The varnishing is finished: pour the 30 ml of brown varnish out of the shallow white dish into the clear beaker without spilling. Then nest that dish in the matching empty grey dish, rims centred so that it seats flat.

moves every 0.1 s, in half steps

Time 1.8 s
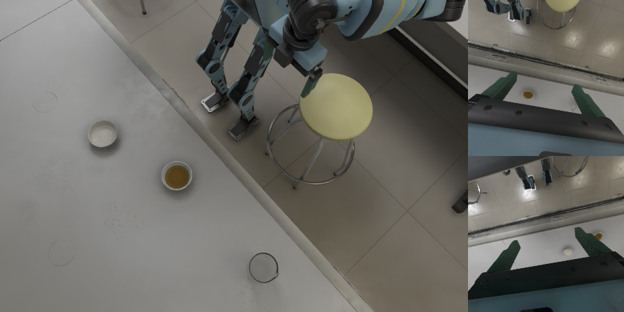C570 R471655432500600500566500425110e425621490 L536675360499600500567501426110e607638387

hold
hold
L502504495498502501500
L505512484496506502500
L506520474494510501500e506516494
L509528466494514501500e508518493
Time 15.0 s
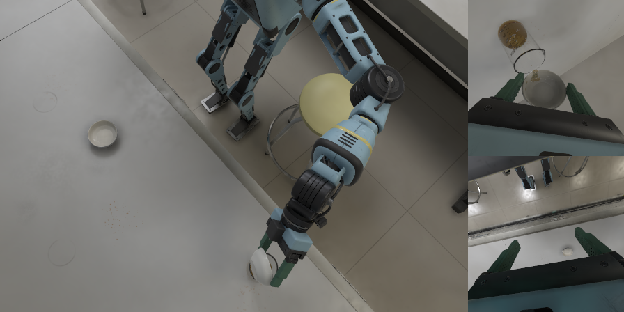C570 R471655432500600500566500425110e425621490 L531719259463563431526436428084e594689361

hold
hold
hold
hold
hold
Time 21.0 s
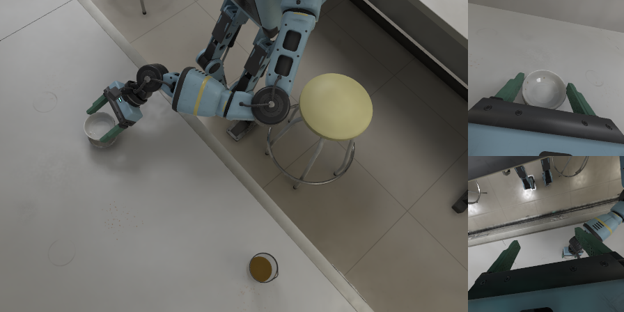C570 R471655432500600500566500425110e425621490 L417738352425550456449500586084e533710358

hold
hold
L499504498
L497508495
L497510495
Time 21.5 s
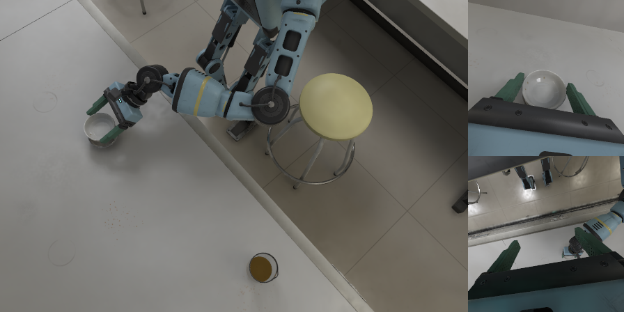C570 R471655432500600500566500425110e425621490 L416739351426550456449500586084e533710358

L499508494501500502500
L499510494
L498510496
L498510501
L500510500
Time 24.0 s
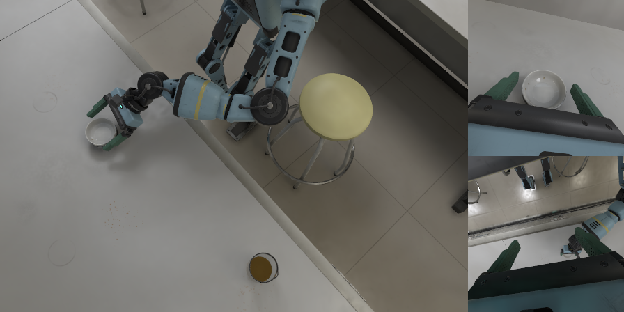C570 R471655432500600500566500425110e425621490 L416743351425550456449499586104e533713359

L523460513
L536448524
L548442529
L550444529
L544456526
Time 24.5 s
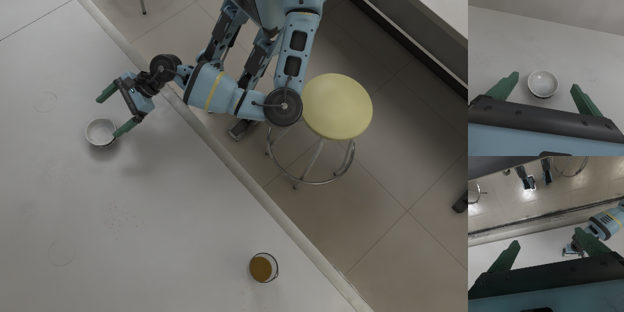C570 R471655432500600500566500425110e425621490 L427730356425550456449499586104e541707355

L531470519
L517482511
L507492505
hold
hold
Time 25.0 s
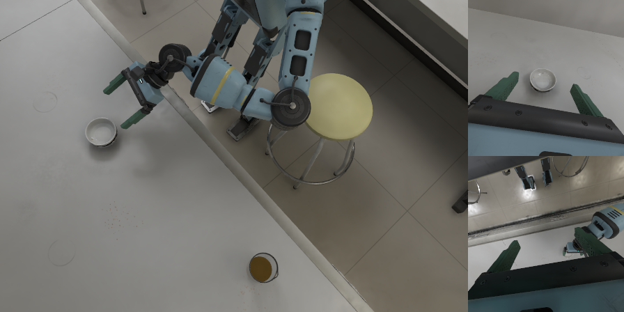C570 R471655432500600500566500425110e425621490 L431725359425550456449499586104e544705354

hold
hold
hold
hold
hold
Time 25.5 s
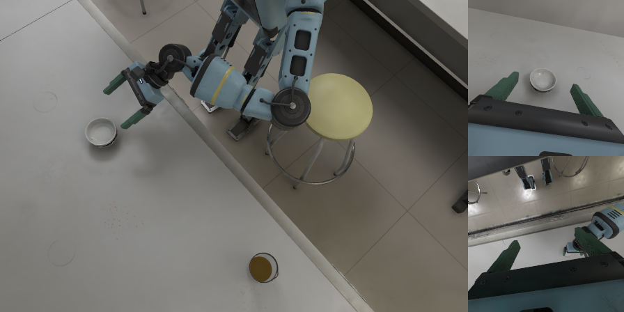C570 R471655432500600500566500425110e425621490 L431725359425550456449499586104e544705354

hold
hold
hold
hold
hold
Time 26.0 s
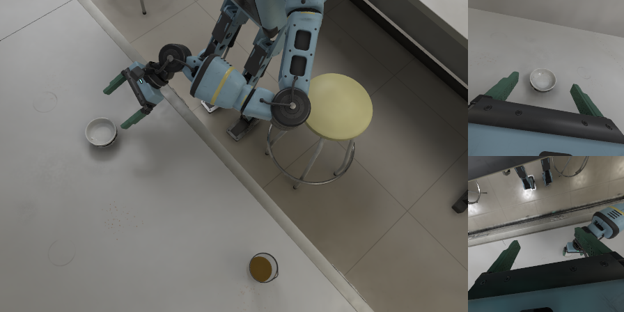C570 R471655432500600500566500425110e425621490 L431725359425550456449499586104e544705354

hold
hold
hold
hold
hold
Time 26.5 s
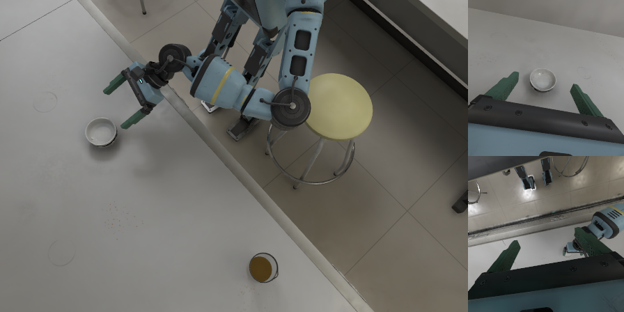C570 R471655432500600500566500425110e425621490 L431725359425550456449499586104e544705354

done
